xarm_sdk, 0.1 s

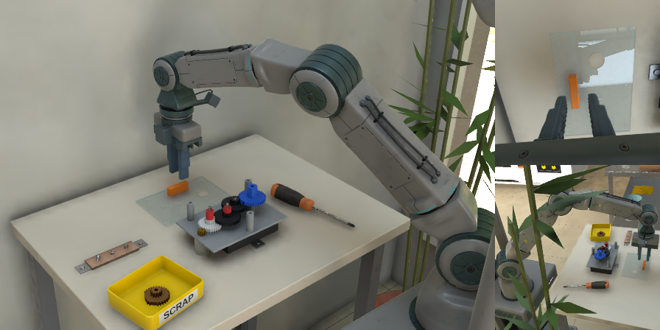R 629 232 912, -1 0 -100, -100 -4 1, 26. Camera -422 875 1617, 68 -54 -49, -61 -79 2
arm.set_servo_cartesian([628.6, 232.3, 912.0, 179.3, 0.1, -87.8])
arm.set_gripper_position(200)

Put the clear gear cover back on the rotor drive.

arm.set_servo_cartesian([632.9, 233.2, 897.6, 179.7, 0.3, -87.8])
